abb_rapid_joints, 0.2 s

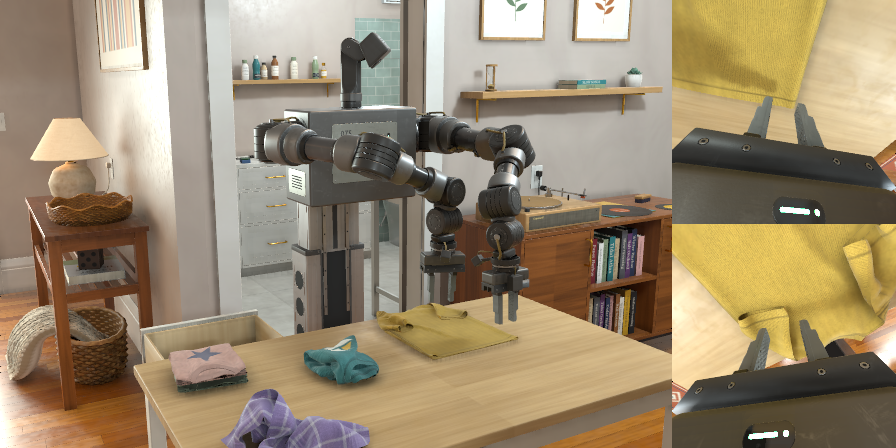R joints 90 -14 -116 87 -65 2 30, 421 65 863, -1 -3 -100, -32 -95 3, 43. L joints 90 5 -124 66 -57 10 -25, 617 118 855, 6 0 -100, 0 100 0, 32. Torso joints 779. Base. Camera 1894 -1008 1445, -87 45 -21, 46 89 -1
T_ROB_R: MoveAbsJ [89.9,-14.3,-116.1,86.9,-65.2,2.1,29.9], vmax, fine, tool0;
T_ROB_R: g_MoveTo 43.1;
T_ROB_L: MoveAbsJ [90.2,4.7,-123.7,65.5,-57.4,10.5,-25.3], vmax, fine, tool0;
T_ROB_L: g_MoveTo 32.5;
Set_torso [779.2];
Set_base [0.0,0.0,0.0];

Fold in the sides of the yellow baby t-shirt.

T_ROB_R: MoveAbsJ [88.5,-16.1,-116.6,83.5,-65.1,2.3,30.2], vmax, fine, tool0;
T_ROB_L: MoveAbsJ [89.1,3.7,-124.4,62.5,-56.7,11.1,-26.6], vmax, fine, tool0;
Set_base [0.2,0.0,0.0];
